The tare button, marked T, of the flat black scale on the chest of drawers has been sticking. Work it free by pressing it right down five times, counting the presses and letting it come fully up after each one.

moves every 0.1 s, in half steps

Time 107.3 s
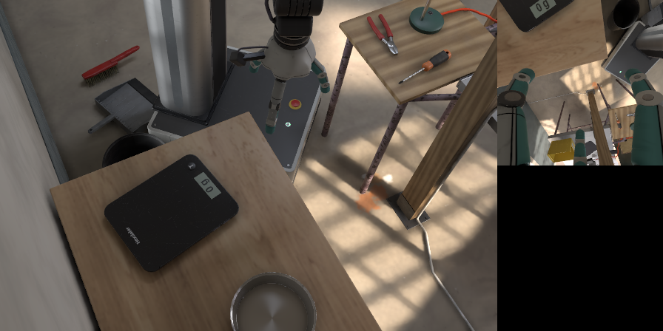C560 R528708410500600501530499595142t500418647i571541647m429541647e526646434

hold
R494500497493502503500
R485498494482504510500
R473492490467506515500
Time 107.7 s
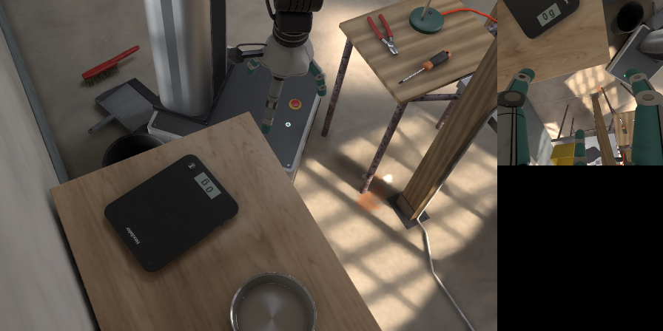C560 R526707409495600492532509594142t500418647i571541647m429541647e526646437

R464484486457508520500
R458472484450506521500
R457460479448504521500
R455450479446504520500
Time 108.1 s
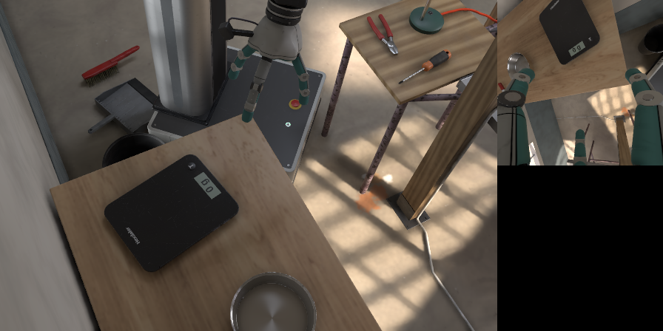C560 R518702404482591463532541585142t500418647i571541647m429541647e526646452

R455438479446502520500
R454428481447500518500
R454420481447496518500
R460428484455496516500
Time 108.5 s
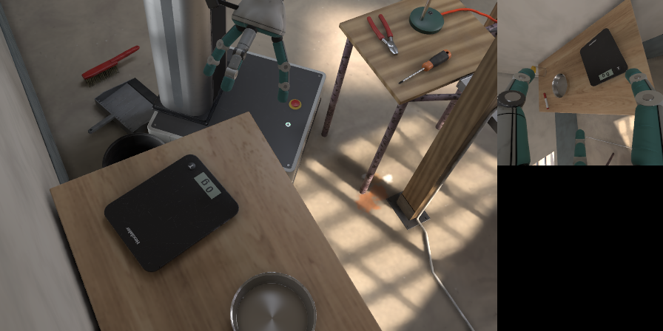C560 R506685399471564429523577560142t500418647i571541647m429541647e523646466

R473448490468496511500
R485470494481498505500
hold
hold
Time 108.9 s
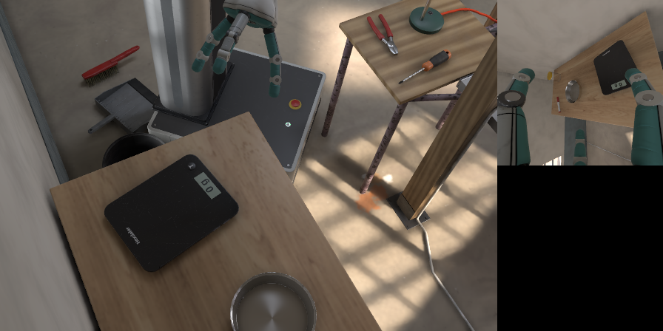C560 R503680397470555422520584551142t500418647i571541647m429541647e521646470

hold
Rt500501501
R500500500t500521507i493497504m507496504
Rt500554510i473487509m526485509
Rt500583500i451476509m547472509
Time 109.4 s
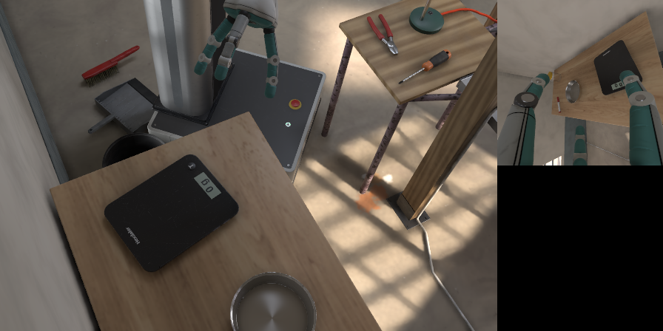C560 R503680397470555422520584551108t500451656i558535652m441534652e521646470

Rt500596476i451476506m547472506
Rt500567474i466483501m533480501
Ri484492499m515491499
Rt500506496i494497499m506497499
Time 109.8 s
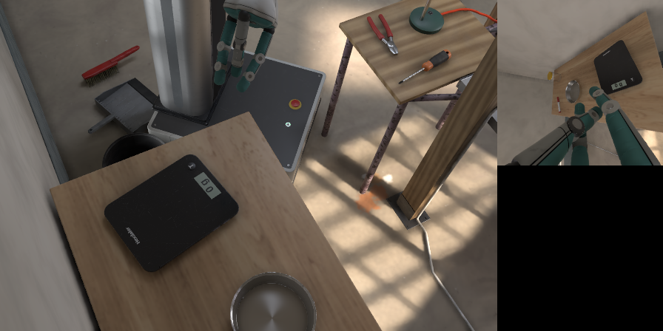C560 R503680397470555422520584551035t500531632i518515656m480511656e521646470

Rt500497502i495496496m505497496
Rt500488507i494494483m507496484
Rt500478511i497494464m505498465
Rt500478510i503498458m499501458
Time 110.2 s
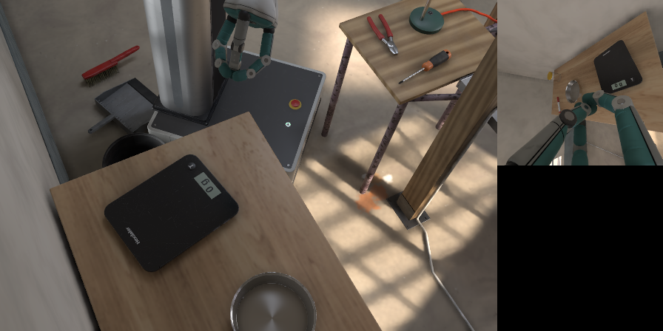C560 R503680397470555422520584551013t500521638i509507641m490505641e521646470

Rt500479509i506501471m495503470
Rt500484508i502503484m497504484
Rt500491504i503502494m497503493
Rt500497501
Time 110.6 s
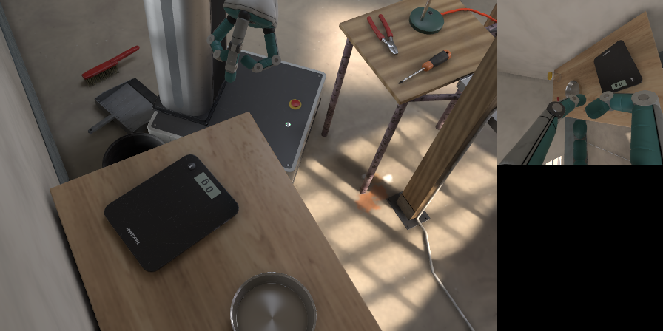C560 R503680397470555422520584551009t500501647i516509611m484509610e521646470

Ri501501497m499501497
R500506500e502508500
R500516500e502518500
R500528500e502530500
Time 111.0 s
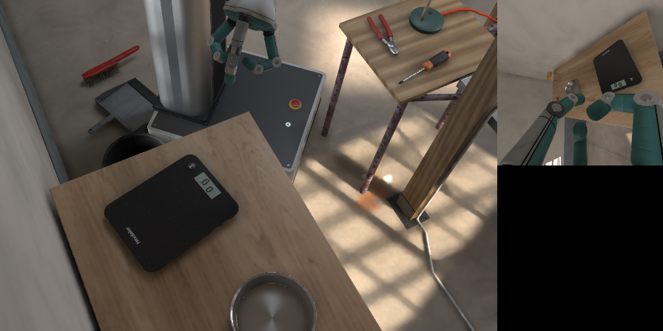C560 R503681397470555422520584551009t500500647i516509609m484509609e521647470

R500538500e500538500
R500548500e500544498
R500556500e501546496
R500558500e499546496
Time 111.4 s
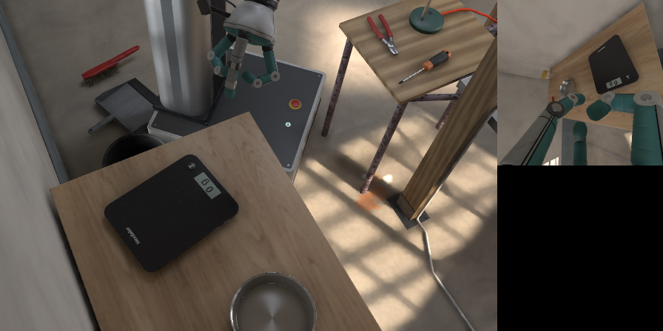C560 R503692397470556422520583552009t500500647i516509609m484509609e521656470

R500556500e501546496
R500552500e500546498
R500550500e502546500
R500552500e500546500
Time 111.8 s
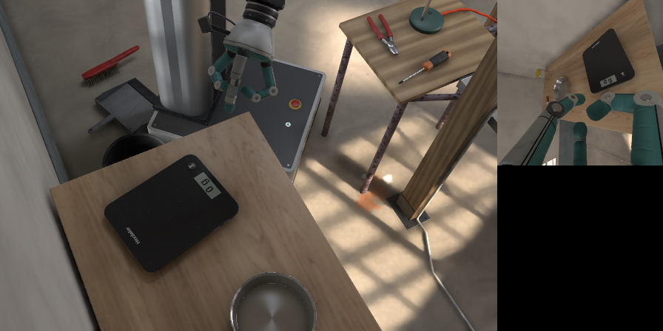C560 R503702397470556423520583552009t500500647i516509609m484509609e521666470

R500552500e500546500
R500550500e500546500
R500552500e500546500
R500552500e500546500
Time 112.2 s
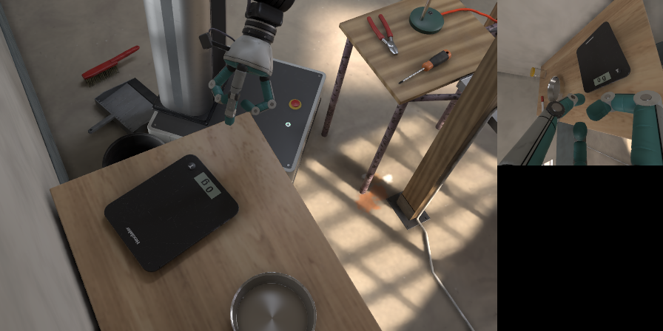C560 R503712397471556423520583552009t500500647i516509609m484509609e521676470

R500552500e500546500
R500552500e500546500
R500550502e502546500
R500550500e502546500
